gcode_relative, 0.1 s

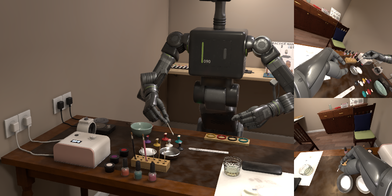R 589 -105 176, 13 69 -71, 97 -23 -5, 0, tips 15 38 124, 16 56 126, 7 43 74, -10 40 66, -21 39 59. L 505 165 194, -4 -93 -36, -100 5 -2, 5, tips 15 -32 125, 15 -61 126, 6 -43 75, -10 -40 66, -21 -39 60. Base. Camera 1889 292 662, -90 -33 -28, -35 94 0

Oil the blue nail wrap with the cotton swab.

T1 G91 G1 X-4.4 Y11.4 Z3.2 A2.7 B-0.5 C2.5 S0.0
T2 G91 G1 X0.8 Y-0.2 Z-0.5 A-1.8 B0.2 C0.4 S5.0
